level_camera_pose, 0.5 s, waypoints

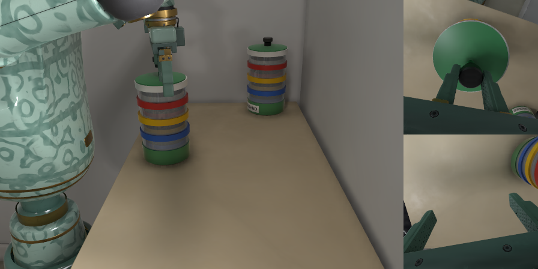R -85 226 800, 1 100 0, -17 0 98, 110. L -121 217 1009, 0 100 0, -1 0 100, 32. Base. Camera 1324, -1 40 92, 100 4 0
R479556450501600500483500598110 L470554502500600500499500600032 B500500500

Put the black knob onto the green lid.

L470561502500600500499500600022
